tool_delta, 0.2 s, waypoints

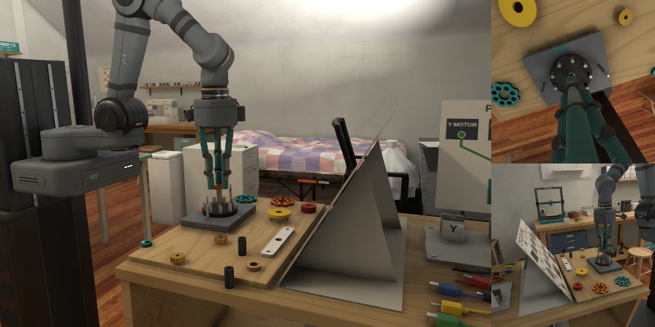R -71 226 870, 0 100 -1, 1 -1 -100, 22. Base. Camera 330, 0 20 98, 100 2 0

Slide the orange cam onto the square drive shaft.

R500500500500500500495 B500500500
